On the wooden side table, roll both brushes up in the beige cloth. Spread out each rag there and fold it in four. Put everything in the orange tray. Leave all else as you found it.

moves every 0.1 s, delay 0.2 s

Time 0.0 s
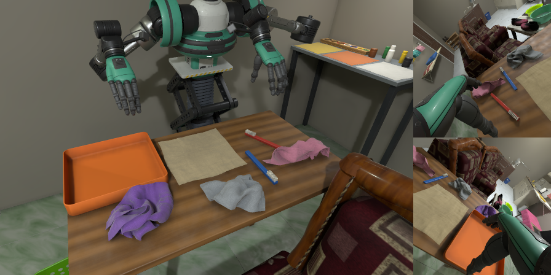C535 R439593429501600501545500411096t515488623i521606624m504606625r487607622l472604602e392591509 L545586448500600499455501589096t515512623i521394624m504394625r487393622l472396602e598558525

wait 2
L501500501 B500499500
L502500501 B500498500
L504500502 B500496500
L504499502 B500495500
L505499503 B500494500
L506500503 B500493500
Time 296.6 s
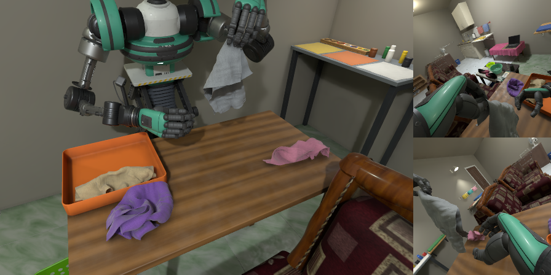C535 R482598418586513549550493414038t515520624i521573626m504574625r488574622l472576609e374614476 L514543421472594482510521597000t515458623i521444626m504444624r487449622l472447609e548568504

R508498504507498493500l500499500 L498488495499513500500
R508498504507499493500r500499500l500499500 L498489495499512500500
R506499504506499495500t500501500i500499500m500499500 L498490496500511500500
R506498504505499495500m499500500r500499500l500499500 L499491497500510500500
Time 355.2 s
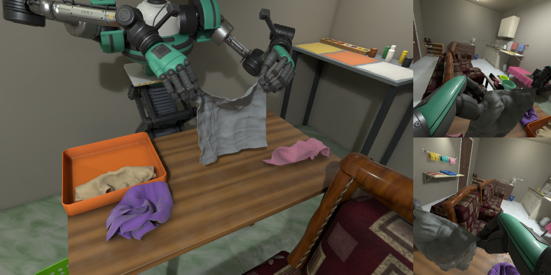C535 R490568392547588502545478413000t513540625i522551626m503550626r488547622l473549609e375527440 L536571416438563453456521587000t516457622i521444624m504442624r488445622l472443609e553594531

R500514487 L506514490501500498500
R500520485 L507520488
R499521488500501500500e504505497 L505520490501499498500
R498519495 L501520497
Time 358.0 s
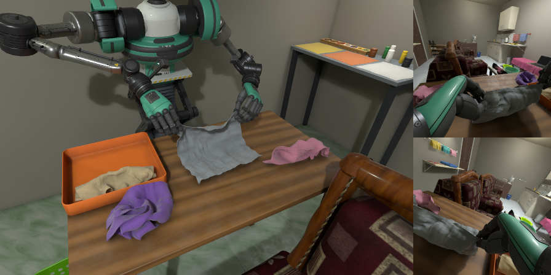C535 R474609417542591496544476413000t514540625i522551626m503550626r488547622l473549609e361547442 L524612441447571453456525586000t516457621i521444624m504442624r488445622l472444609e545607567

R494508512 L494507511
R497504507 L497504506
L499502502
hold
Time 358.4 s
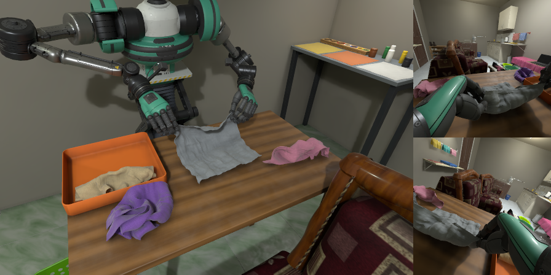C535 R471614423541591494543475414000t514540625i522551626m503550626r488547622l473549609e359550443 L521616447449572453457526586000t516457621i521444624m504442624r488445622l472444609e543606574

R500500500
hold
R498502504 L499501504
R496505510500500501500 L497505511499500502500
R494508515500500502500 L495507516499500504500
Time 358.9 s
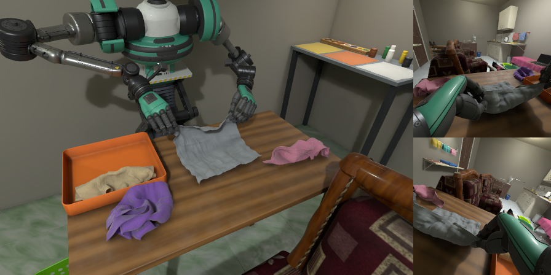C535 R471614424541591494544475414000t514540625i522551626m503550626r488547622l473549609e358550444 L521617447448572453457526586000t516457621i521444624m504442624r488445622l472444609e543606574

R493508516500500503500e500500500 L495507518500501505500
R494507514501500503500 L497506515500501505500
R497505510502500503500 L498505512501501506500
R501501504504500503500 L501502506501501507500
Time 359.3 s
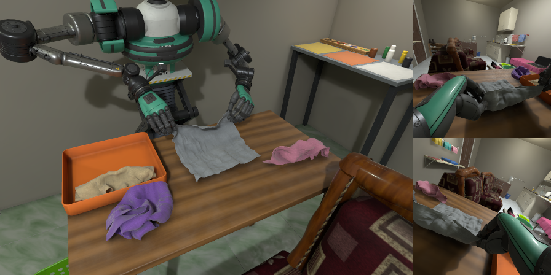C535 R468617430538592495544477413000t514540625i522551626m503550626r488547622l473549609e358551444 L519620454444568453456523587000t516457621i521444624m504442624r488445622l472444609e543603582

R505495496505500503500 L505497500502501507500
R509491489506500503500 L509493494504501507500
R512490485506500504500 L510491490505501508500
R514492482507500504500 L511493487505501508500
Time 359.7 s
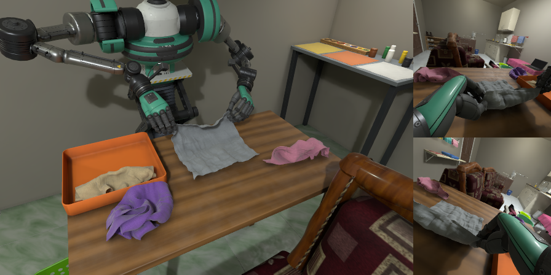C535 R469616429534594501545484412000t514540625i522551626m503550626r488547622l473549609e360548442 L520619455437564456455517588000t516457622i521444624m504442624r488445622l472444609e546600582

R514496481507500504500 L512497486505500507500
R513499481507500503500e519489492 L512500485505500506500
R513501481506500503500e520490492 L512501484505500506500
R512502481506500503500e520491493 L511502484506500506500
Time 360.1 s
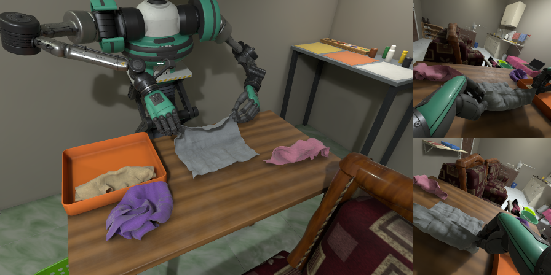C535 R475615422529595510546495411000t514540625i522551626m503550626r488547622l473549609e367544439 L524617449430560460454506589000t516457622i521444624m504442624r488445622l472444609e549600575

R512503481506500503500 L511501484506500505500
R512504481506500503500 L510502484506500504500
R511508482506500504500 L510505485506500503500
R512509482506501503500 L510507485506500503500
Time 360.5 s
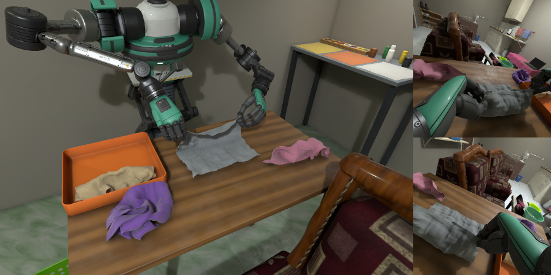C535 R480616415525595518546505411000t514540625i522551626m503550626r488547622l473549609e375541436 L529618443426557466455495589000t516457622i521444624m504442624r488445622l472444609e551602566

R511511482506501503500 L510509486506500502500
R510512484505500503500 L509509487505499502500
R508511487504500502500 L507508489504499502500
R505508491503500501500 L505506493
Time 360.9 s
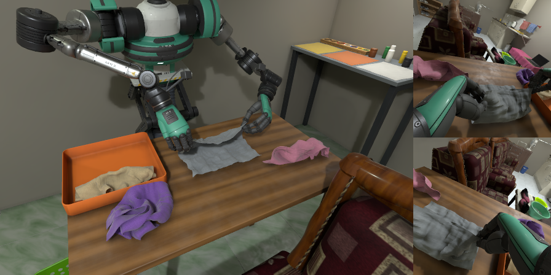C535 R484620408521594527545515412000t514540625i522551626m503550626r488547622l473549609e384542434 L532621437423557470455486588000t516457622i521444624m504442624r488445622l472444609e551602557

L502503497501500500500
hold
hold
hold
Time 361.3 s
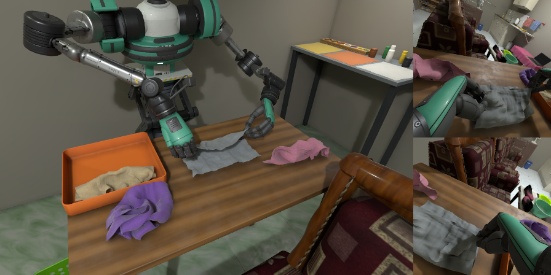C535 R486623406520593529545518413000t514540625i522551626m503550626r488547622l473549609e386543433 L533623435423557472455483588000t516457622i521444624m504442624r488445622l472444609e551603555

R500500500
R500501499 L501500499501500500500
R501504496502500501500 L503502495503500500500
R503507492504500502500 L506504490505500500500
R504510489505501503500 L508507485506501500500
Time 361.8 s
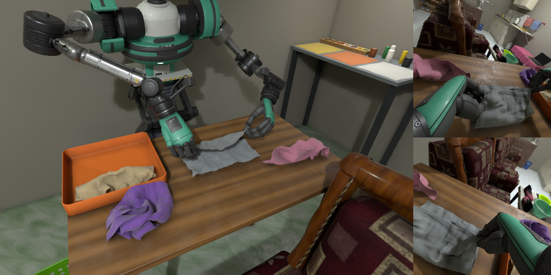C535 R486623406520594529545518412000t514540625i522551626m503550626r488547622l473549609e387544433 L534623435423557472455482588000t516457622i521444624m504442624r488445622l472444609e551603554

R505512488506501504500e516505498 L509508483507501500500
R504512489506500504500e517506498 L509508484508501499500
R504512489506500503500 L509507485508501498500
R503512490505500503500 L509507486507501497500
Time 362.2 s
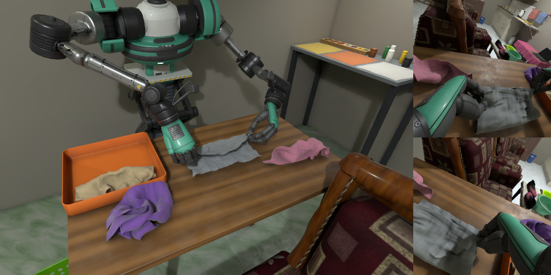C535 R487627402516592536543527414000t514540625i522551626m503550626r488547622l473549609e393546432 L537626429423559478456475586000t515457622i521444624m504442624r488445622l472444609e551602544

R503513491505500503500 L508507488507502497500
R503511492504500502500 L506506490506502496500
R502509494503501501500 L505504492505502496500
L502502495
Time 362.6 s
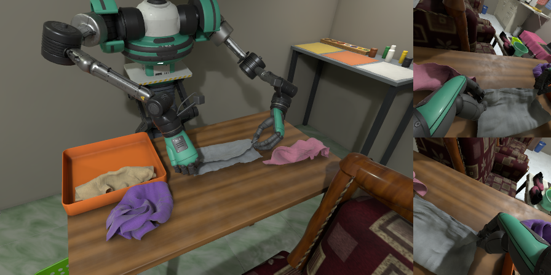C535 R488632398512589543542535416000t514540625i522551626m503550626r488547622l473549609e399551431 L540629424424564487457467584000t515457622i521444624m504442624r488445622l472444609e551599534

R500501499
hold
hold
hold
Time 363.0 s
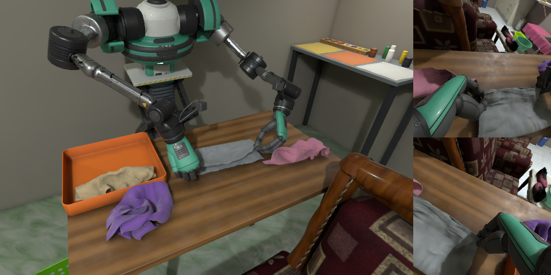C535 R489634397512588545542537417000t514540625i522551626m503550626r488547622l473549609e400553431 L541630422426566490457466584000t515457622i521444624m504442624r488445622l472444609e550598532

L500500500
hold
Rt503514495i499491497m501496498r500501500l499501500
R500499500500499500500t502509497i499495498m501498498r500503500l499503500
Rt501500499i499503499m501504499r500507499l499507500 Lt500498500l500499500
Rt501496499i499508500m500507499r500507500l500508500 L501499499t500503501i500500501m500499500r500497500l500497500
Rt502499499m500505500r500507500 Lt500510503i500495501m500496501r500492500l500493500
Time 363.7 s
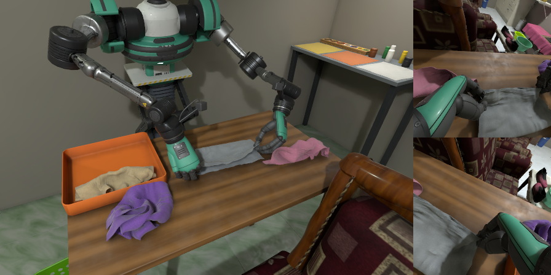C535 R489634397512589545542537417000t514539625i522551626m504551626r488549622l472551609e400553431 L541630422426566490457466584000t515457622i521444624m504442624r488445622l472444609e550598532

R500499499t501496499i500507499m500505500r500506500l500504500 L502499499t500509502i500496501m500498501r500495500l500495500
R501499498t500496500m500504500r500506500l500505500 L501500499t500511502i500492501m500494501r500492500l500492500
R501499498t500494500i500504500m500505500r500507500l500505500 L502499498t500505500i500497500m500497500r500497500l500496500
R501498495499500500500t500494500i500504500m500505500r500506500l501507500 L504498498t500506500i500495500m500495500r500495500l500495500
